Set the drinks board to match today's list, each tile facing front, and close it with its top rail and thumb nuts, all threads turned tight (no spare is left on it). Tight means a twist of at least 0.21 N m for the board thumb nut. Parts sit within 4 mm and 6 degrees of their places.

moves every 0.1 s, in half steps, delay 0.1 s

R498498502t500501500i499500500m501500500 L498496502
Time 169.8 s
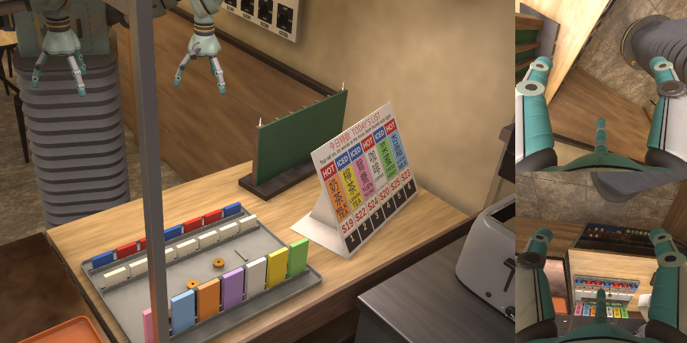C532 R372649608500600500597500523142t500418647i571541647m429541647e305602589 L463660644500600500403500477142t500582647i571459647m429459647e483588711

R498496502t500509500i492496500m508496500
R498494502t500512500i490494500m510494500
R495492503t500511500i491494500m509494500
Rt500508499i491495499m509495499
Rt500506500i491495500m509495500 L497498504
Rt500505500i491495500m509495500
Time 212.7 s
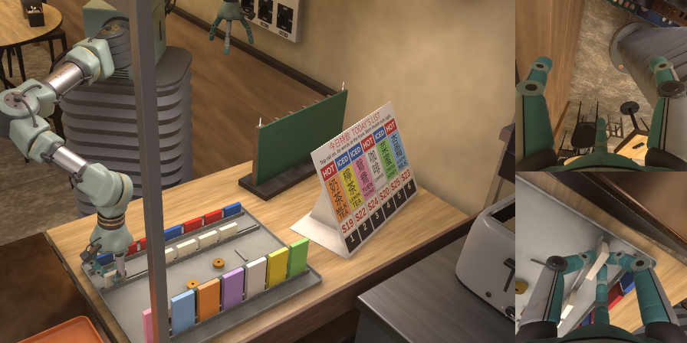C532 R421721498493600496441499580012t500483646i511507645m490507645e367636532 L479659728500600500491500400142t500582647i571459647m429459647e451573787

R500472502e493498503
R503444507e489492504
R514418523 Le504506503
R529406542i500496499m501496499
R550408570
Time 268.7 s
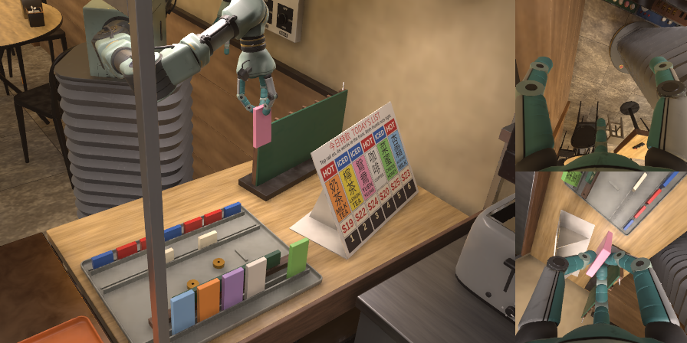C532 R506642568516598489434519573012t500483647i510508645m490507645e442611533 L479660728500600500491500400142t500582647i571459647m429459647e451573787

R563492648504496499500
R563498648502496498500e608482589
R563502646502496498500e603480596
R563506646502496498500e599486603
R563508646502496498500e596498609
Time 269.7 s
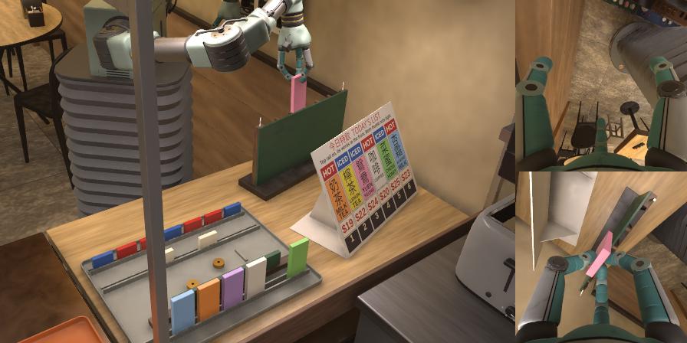C532 R532644623517598492431518570012t500483647i510508645m490507645e482606570 L479660729500600500491500400142t500582647i571459647m429459647e451573787

R556512630
R545510608
R534508581
R520504548i499496499m502498499
R508502524
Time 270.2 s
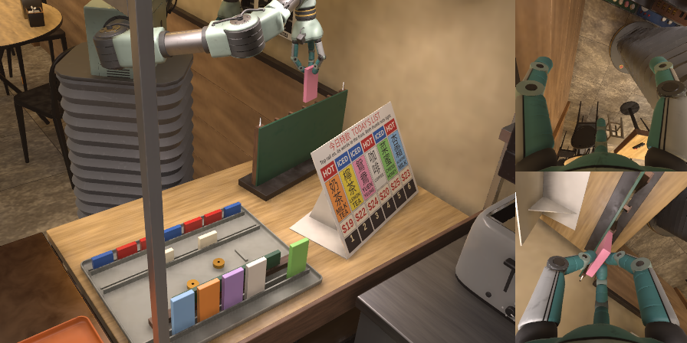C532 R543647645517598492431518570012t500483647i510508645m490507645e491606594 L479660729500600500491500400142t500582647i571459647m429459647e451573787

hold
Ri498498499m502497499
hold
hold
hold
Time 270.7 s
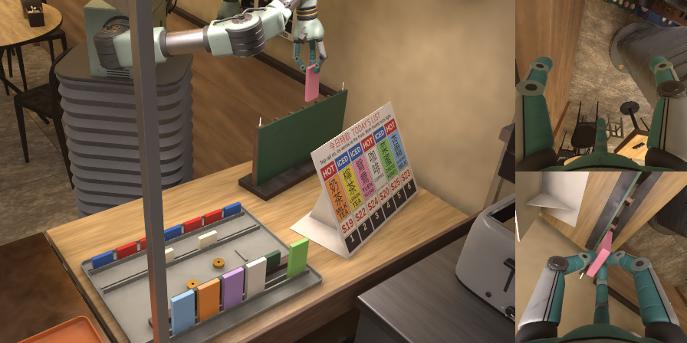C532 R543647647518598492431518570012t500483647i510508645m490508645e492606597 L479660729500600500491500400142t500582647i571459647m429459647e451573787

hold
R497496495
R495496493
hold
hold
hold
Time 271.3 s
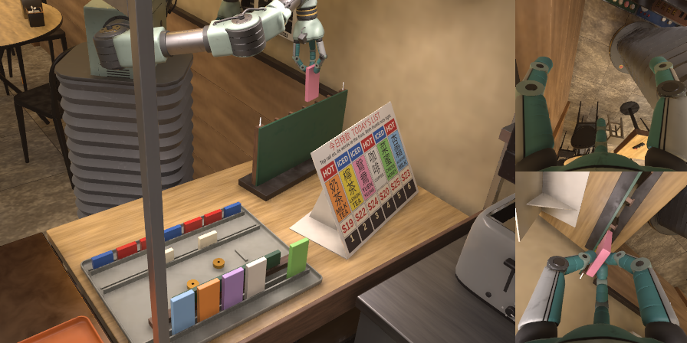C532 R543647647518598492431518570012t500483647i510508645m490508645e492606597 L479660729500600500491500400142t500582647i571459647m429459647e451573787

hold
R495512495504500499500
R493524493
R492528490
R492518490504498501500
R494508491
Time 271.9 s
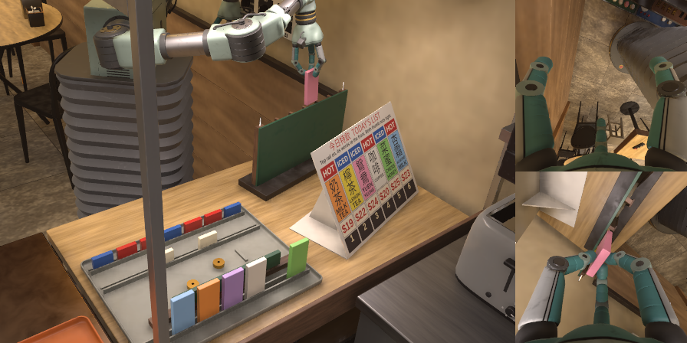C532 R543650646518598494431517571012t500483647i510508645m490508645e492609594 L479660729500600500491500400142t500582647i571459647m429459647e451573787

R496502491
R499506494498500502500
R502510498495500503500
R508518503493502507500
R509526508490500508500
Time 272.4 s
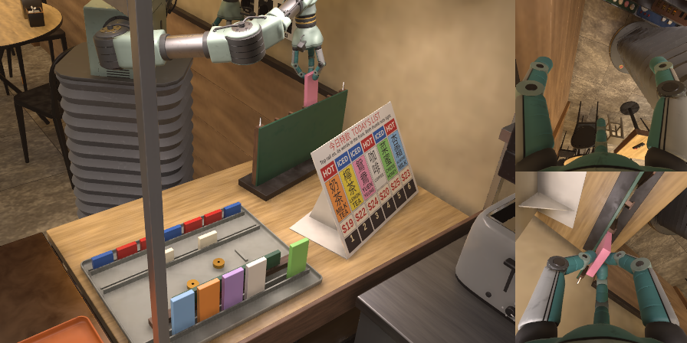C532 R543652645517598494431517570012t500483647i510508645m491508645e492610593 L479660729500600500491500400142t500582647i571459647m429459647e451573787

R509540508494500509500
R505556505496500509500
R502566500e510554514
R498570498
R496572497
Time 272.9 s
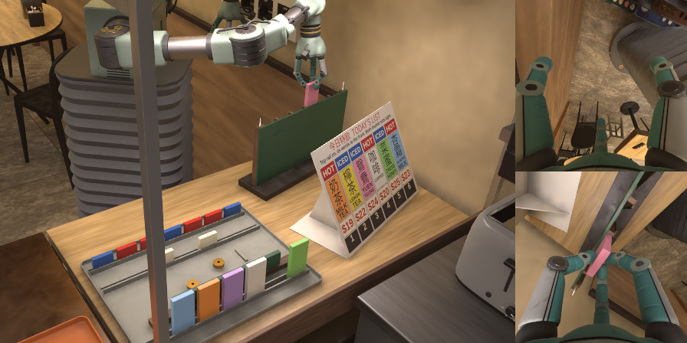C532 R545661647511599490430515570012t500483647i510508645m491508645e494614598 L479660729500600500491500400142t500582647i571459647m429459647e451573787

R496568497
R496550497
hold
R496510499
hold
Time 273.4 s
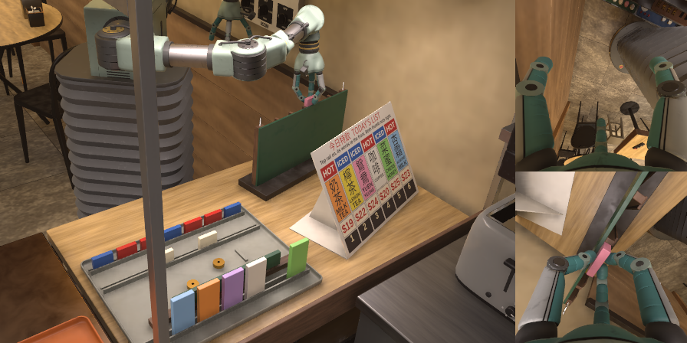C532 R545672647511599490430515570012t500483647i510508645m491508645e494623598 L479660729500600500491500400142t500582647i571459647m429459647e451573787

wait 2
Rt500504498i500498499m500498499
Rt500500499i503500500m496500500
Rt500496499i507502501m492502501
Rt500495500i508503502m491503502
Rt500496500i508503502m492503502
Ri504502501m496502501
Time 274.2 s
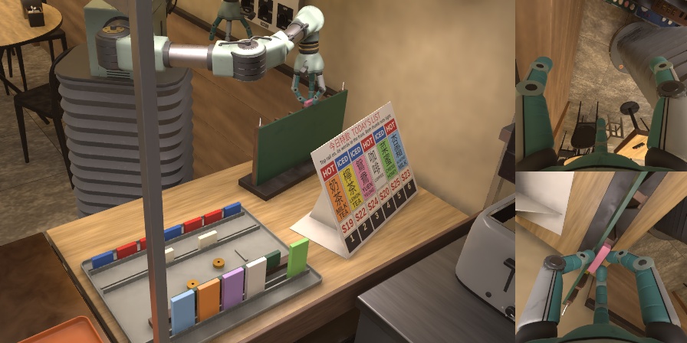C532 R545672647511599490430515570021t500480646i515509646m484509646e494623598 L479660729500600500491500400142t500582647i571459647m429459647e451573787

R497484495
R497460495
R488448475t500499500i501500500
R474452442
R460472407i501501500m499501500
